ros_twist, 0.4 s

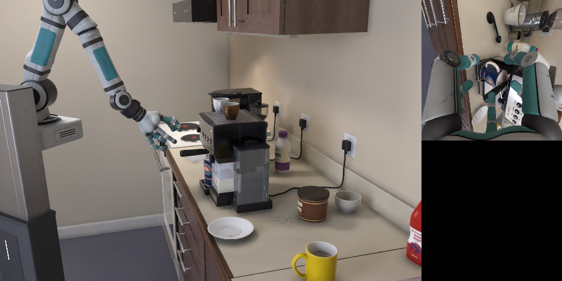R 369 -379 1122, 60 -45 -67, -21 -89 40, 81, tips 0 -48 146, 46 -15 146, 29 39 146, -29 39 146, -46 -15 146. Camera -913 -1355 1575, 82 50 -28, 52 -86 -3

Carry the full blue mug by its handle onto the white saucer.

twist: {linear: {x: 0.040, y: -0.046, z: -0.050}, angular: {x: 0.11, y: -0.13, z: -0.55}}
gripper: {position: 0.050}
thumb: {thumb_x: 0.000, thumb_y: 0.034, thumb_z: 0.001}
index: {index_x: -0.032, index_y: 0.013, index_z: 0.000}
middle: {middle_x: -0.020, middle_y: -0.027, middle_z: 0.000}
ring: {ring_x: 0.020, ring_y: -0.027, ring_z: 0.000}
little: {little_x: 0.032, little_y: 0.013, little_z: 0.000}
